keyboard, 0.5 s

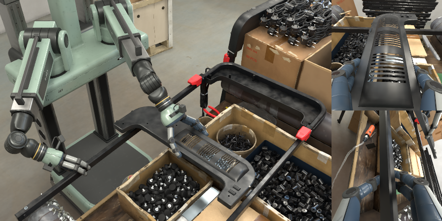R -307 1020 841, 82 57 -2, 50 -74 -45, 15, tips 0 -18 145, 12 16 146, -12 11 144. L 66 940 890, 55 65 -53, -70 0 -72, 114, tips 0 65 146, 12 -64 147, -12 -67 147. Camera 1196, -1 66 75, 100 2 0

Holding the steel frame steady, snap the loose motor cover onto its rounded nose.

R> x15 thumb 0 -1 1 index 0 1 1 middle 0 1 1 L> d77 w83 x15
